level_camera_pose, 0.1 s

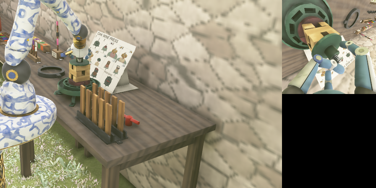R -281 550 1715, -11 75 66, -11 -67 74, 57, tips 0 29 102, 38 19 148, -35 16 146. Base. Camera 764, 3 39 92, 100 -8 0
R430637679489575566489433574057t500500500i500500500m500500500 B500500500

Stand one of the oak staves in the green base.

R430637679489575566489433574061i501503499m498505501
